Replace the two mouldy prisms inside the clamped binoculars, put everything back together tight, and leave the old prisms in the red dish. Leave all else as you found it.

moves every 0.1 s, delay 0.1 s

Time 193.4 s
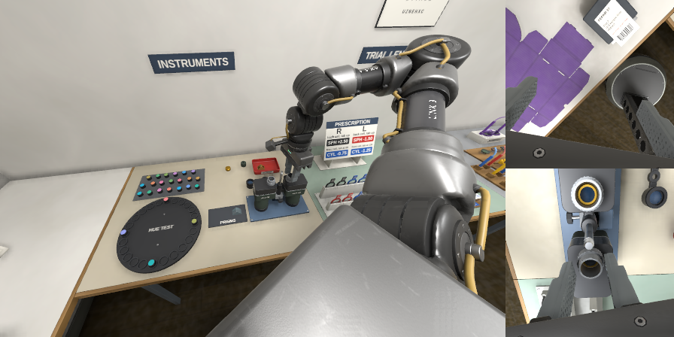C544 R533610352500600500487500599033e592527353 L347553209500600500578500563110e394480165 E461544

R500499500500564500500
R500501500500560500500e499497499
R500503500499553500500
R500503500500538500467
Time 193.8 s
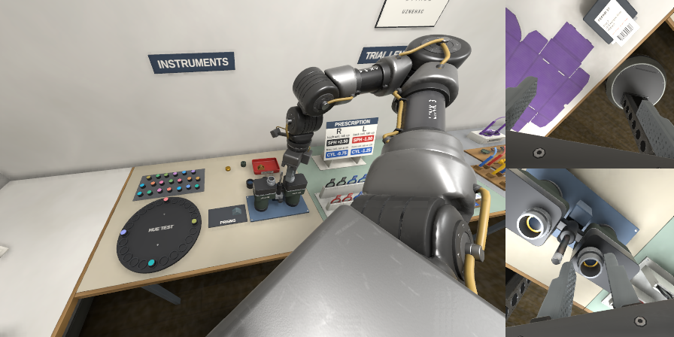C544 R533610352500600500565500576033e592526353 L347553209500600500578500563110e394480165 E461544

R500502500500519500500
hold
hold
R500500499500487500500
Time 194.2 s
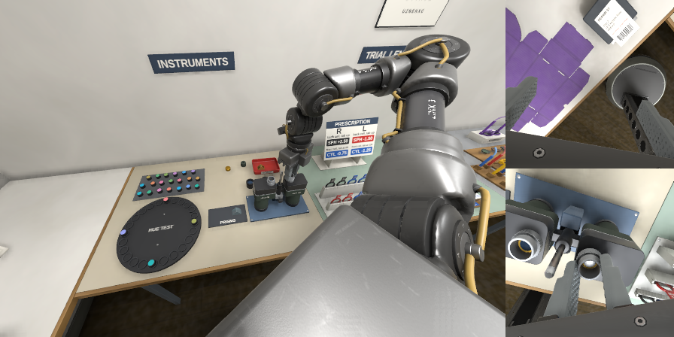C544 R533611352500600500577500564024e592526353 L346553209500600500578500563110e394480165 E461544

R500500499500464500500
R500499499500445500500e501500500
R500499499500438500500
R500499499500438500500e500499500
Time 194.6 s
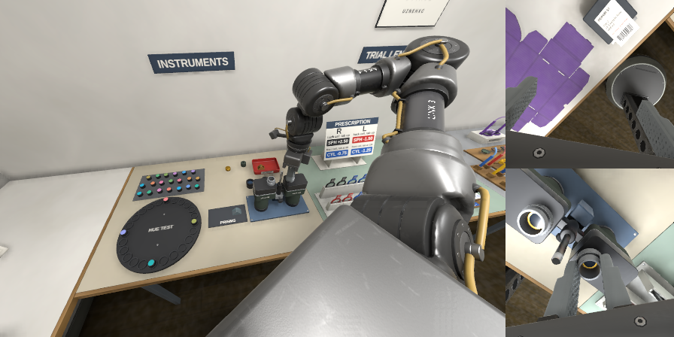C544 R533611352500600500523500597024e592527353 L347553209500600500578500563110e394480165 E461544

R500499499500438500500
R500499499500437500500e500500500
R500499499500437500500
R500499499500438500500e500499499
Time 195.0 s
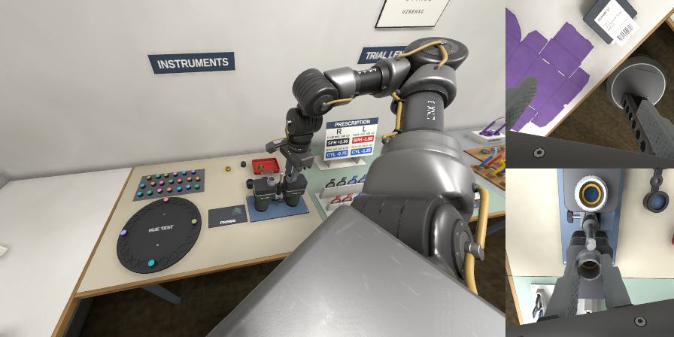C544 R533611352500600500440500580024e592527353 L347553209500600500578500562110e394480165 E461544

R500499499500438500500
R500499499500438500500
R500499499500438500500e500500500
R500499499500438500500
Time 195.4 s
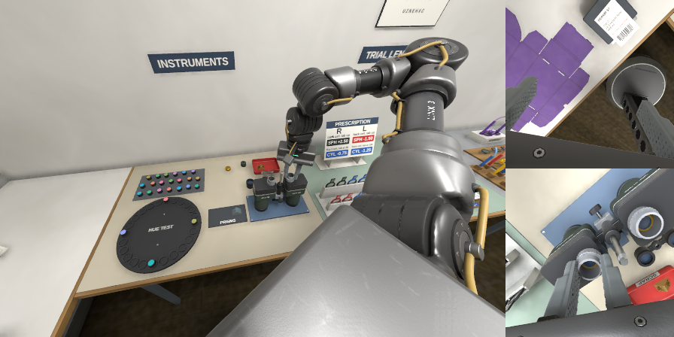C544 R533610352500600500400500506024e592527353 L346553209500600500578500563110e394480165 E461544

R500499499500437500500e500499500
R500499499500438500500
R500499499500437500500e501499500
R500499499500437500500
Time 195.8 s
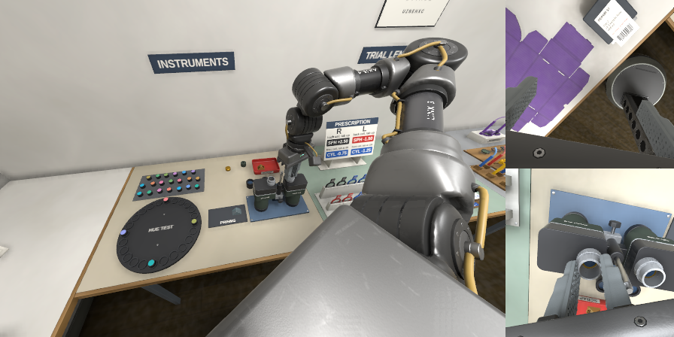C544 R533611352500600500431500428024e592527353 L347553209500600500578500563110e394480165 E461544

R500499499500437500500
R500499499500438500500e501500500
R500499499500437500500
R500499499500437500500e501500500
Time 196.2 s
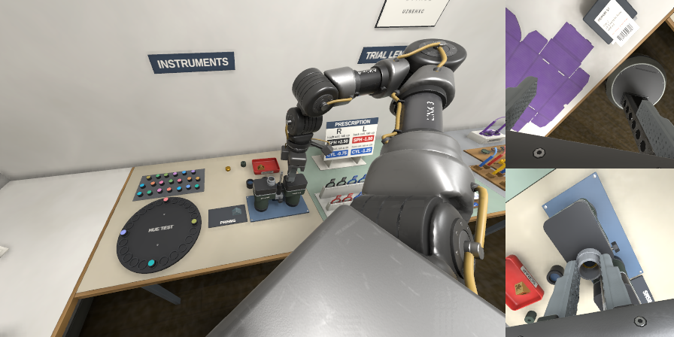C544 R533611352500600500512500401024e592528353 L347553209500600500578500563110e394480165 E461544

R500499499500438500500
R500499499500437500500e501498499
R500499499500437500500
R500499499500451500500
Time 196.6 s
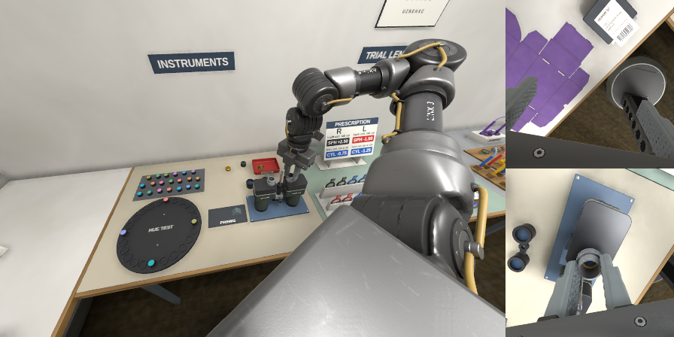C544 R533610352500600500584500445024e592527353 L347553209500600500578500563110e394480165 E461544

R500499499500474500500
hold
hold
hold
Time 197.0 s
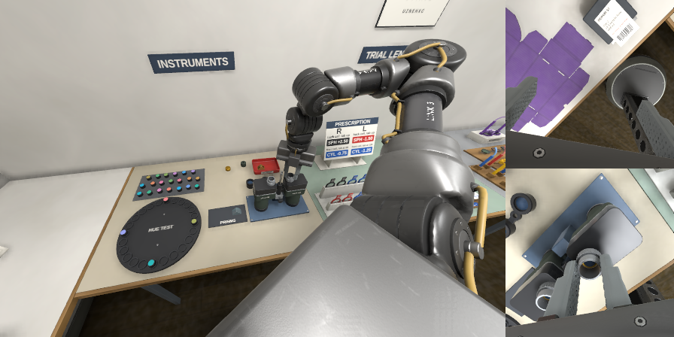C544 R533610352500600500594500466024e592528353 L347553209500600500578500563110e394480165 E461544

R500499499500500500510
R500499499500500500509
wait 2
R500500500
hold
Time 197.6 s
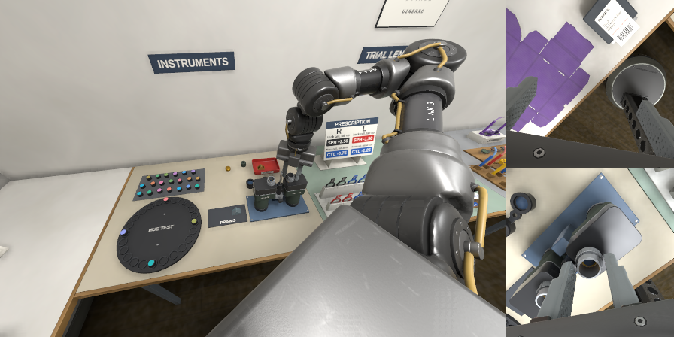C544 R533610352500600500594500466033e592528353 L347553209500600500578500563110e394480165 E461544

R500499501499513500500
R500496500499537500500e501498499
R500496500500556500500e501497499
R500500500501562500500e500497499
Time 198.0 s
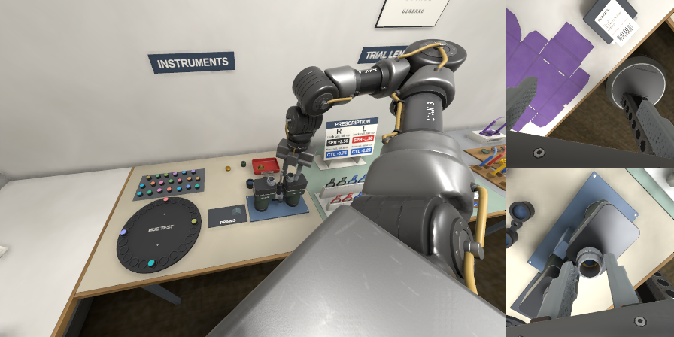C544 R533609352500600500578500437033e592527353 L347553209500600500578500563110e394480165 E461544

R500502500500563500500
R500500500500564500500
R500496500500564500500e501497499
R500494500500563500500e501494498
